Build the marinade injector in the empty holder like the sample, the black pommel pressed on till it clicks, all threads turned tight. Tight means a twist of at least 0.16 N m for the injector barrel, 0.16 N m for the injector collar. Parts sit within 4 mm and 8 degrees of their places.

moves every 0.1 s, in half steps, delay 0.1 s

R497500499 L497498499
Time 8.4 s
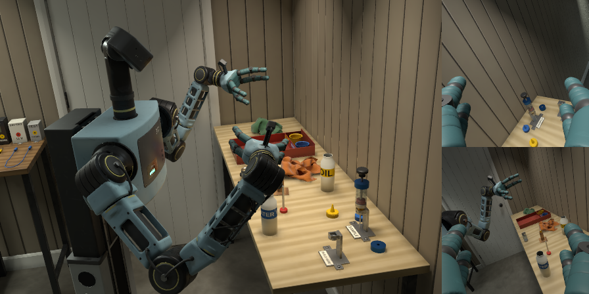C522 R516610520502507600595532495112t519434631i519566631m481566631r481434631e461660462 L522603633578507438442543431111t519566631i519434631m481434631r481566631e439663657

R497494499 L497494499
R497482499e500482500 L497482499e500482500
R497470499e500470500 L497470497e499470498
R497468497e498466501 L497466497e499466498
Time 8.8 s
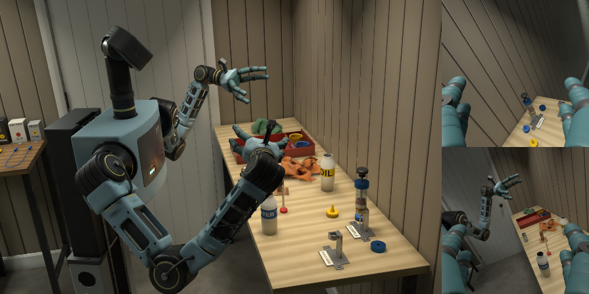C522 R516608520502507600595532495112t519434631i519566631m481566631r481434631e461660462 L522601633578507438441543431111t519566631i519434631m481434631r481566631e439662657

R495478498e498478501 L495478498e499478498
hold
L497496499
hold
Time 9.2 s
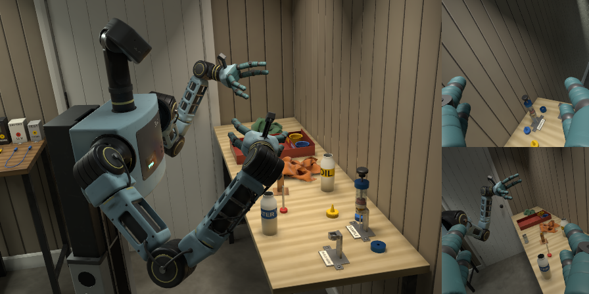C522 R516605520502507600595532495112t519434631i519566631m481566631r481434631e461655462 L521597633578507438441543431111t519566631i519434631m481434631r481566631e439658656

hold
hold
hold
B501504503
B503511509
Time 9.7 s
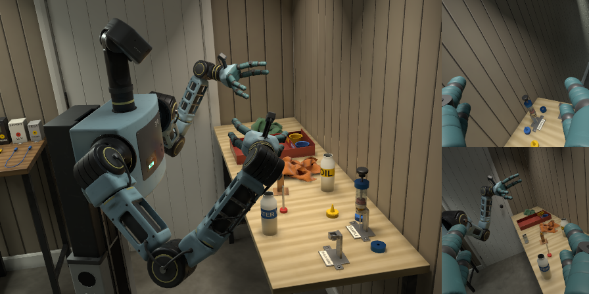C522 R516605520502507600595532495112t519434631i519566631m481566631r481434631e461655462 L522597633578507438441543431111t519566631i519434631m481434631r481566631e439658657

B505521517
B507530525
B509539532
B510546538
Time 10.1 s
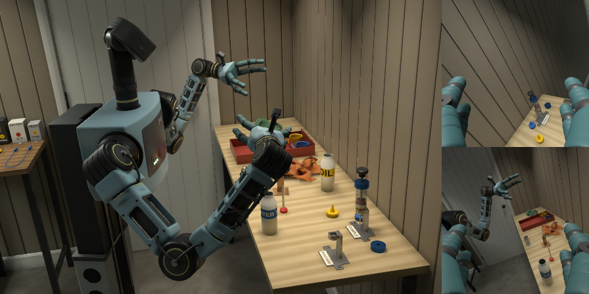C522 R520605531498507600595532500112t519434631i519566631m481566631r481434631e468655472 L521597644581507442445543429111t519566631i519434631m481434631r481566631e437658665

B511553543
B512558547
B513561549
B513562551
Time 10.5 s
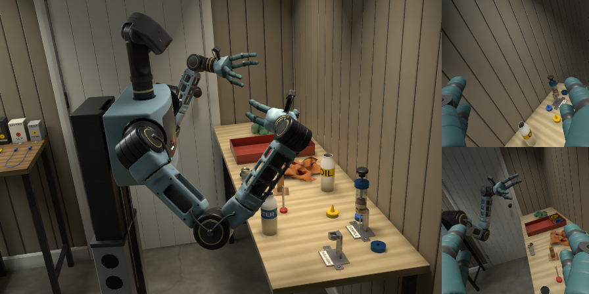C522 R529605561487507599594532510112t519434631i519566631m481566631r481434631e486655500 L518597674587507451453543423111t519566631i519434631m481434631r481566631e431658688

B513562551
B513562551
B512559548
B511555545
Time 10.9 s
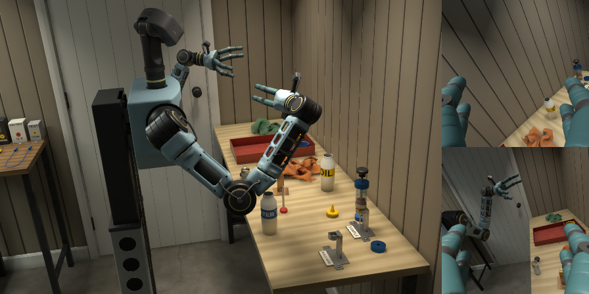C522 R537605610471507595591532526112t519434631i519566631m481566631r481434631e503655537 L506597719594507466466543416111t519566631i519434631m481434631r481566631e420658715

B511549540
B510542534
B508533528
B506525521
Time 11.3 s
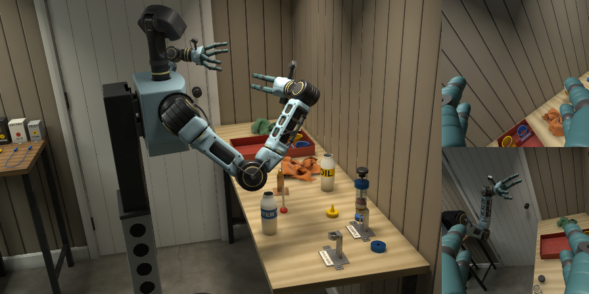C522 R536605646459507591588532537112t519434631i519566631m481566631r481434631e512655569 L493597750597507478477543413111t519566631i519434631m481434631r481566631e408658735

B504516513
hold
hold
hold
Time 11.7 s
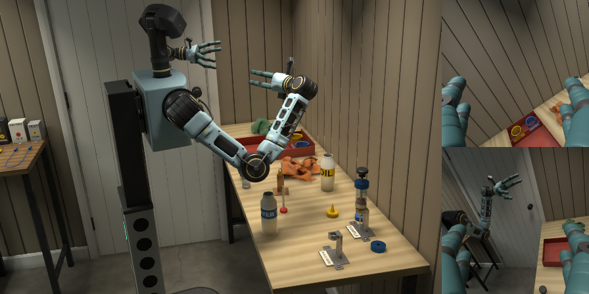C522 R535605658455507589586532540112t519434631i519566631m481566631r481434631e514655580 L487597760598507482481543412111t519566631i519434631m481434631r481566631e403658741

hold
hold
hold
hold
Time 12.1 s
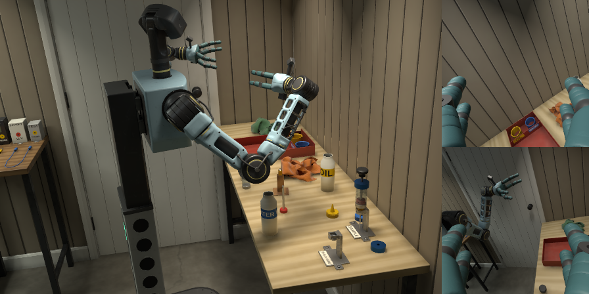C522 R536605657456507589586532540112t519434631i519566631m481566631r481434631e514655580 L488597759598507482480543412111t519566631i519434631m481434631r481566631e404658741

hold
hold
R501526497491504495500t500506500i500494500m500494500r500506500
R505556502483506490500t500512500i500488500m500488500r500512500
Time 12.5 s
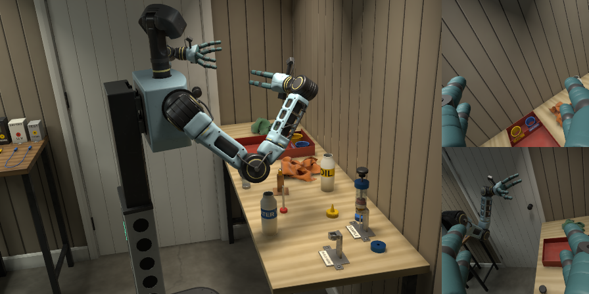C522 R535605657456507589586532540112t519434631i519566631m481566631r481434631e514655580 L488597759598507482480543412111t519566631i519434631m481434631r481566631e404658741

R507588506474510485500t500512500
R510604507470512483500t500511500i500489500m500489500r500511500
R510614507466514482500t500511500i500489500m500489500r500511500
R511616506465514481500t500511500i500489500m500489500r500511500
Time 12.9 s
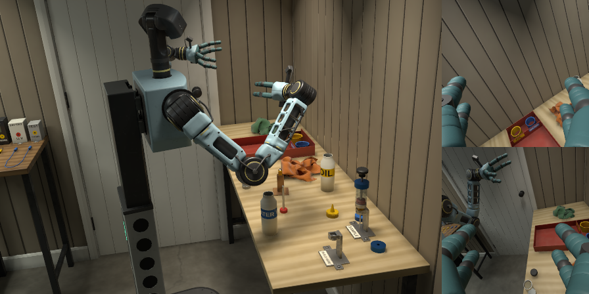C522 R537618658461522590590530532091t519447631i519554631m481554631r481446631e512657576 L488597759598507482480543412111t519566631i519434631m481434631r481566631e404658741

R511618506463514481500t500511500i500489500m500489500r500511500
R510620509463514481500t500511500i500490500m500490500r500510500
R510620509462514480500t500511500i500489500m500489500r500511500
R510620509464516479500t500505500i500490500m500490500r500510500
